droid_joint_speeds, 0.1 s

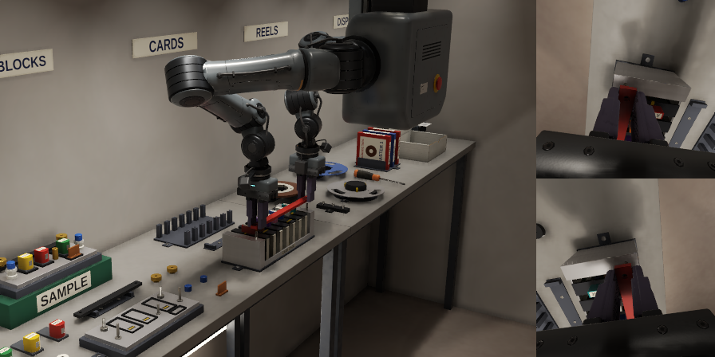R joints 87 13 -117 124 -68 -17 108, 272 -54 978, 0 0 -100, -100 0 0, 20. L joints 88 48 -123 135 -65 -24 83, 270 218 979, 0 0 -100, 100 1 0, 20. Torso joints 560. Base. Camera -680 1759 1626, 49 -82 -28, -86 -52 1

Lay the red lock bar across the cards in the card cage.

[-0.07, -0.01, -0.05, -0.07, 0.04, -0.06, -0.06, 1.00, -0.09, 0.00, -0.03, -0.08, 0.07, -0.07, -0.09, 1.00, 0.000, 0.000, 0.000, 0.00]
